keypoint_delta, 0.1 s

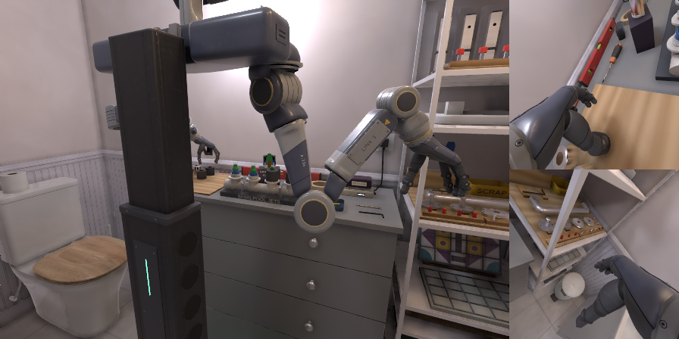R 424 200 604, -1 100 0, 100 1 2, 96, tips 15 -12 123, 21 106 124, 4 106 125, -13 107 122, -28 104 102. L -243 276 1320, 0 100 0, -90 0 -44, 69, tips 15 -5 124, 24 -89 126, 6 -89 125, -10 -40 66, -22 -39 59. Base. Camera 388, 0 24 97, 100 1 0

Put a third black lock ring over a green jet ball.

R500500500 L468518528503500486497500512t499500500i500500500m500499500r500500500l500500500 B500500500
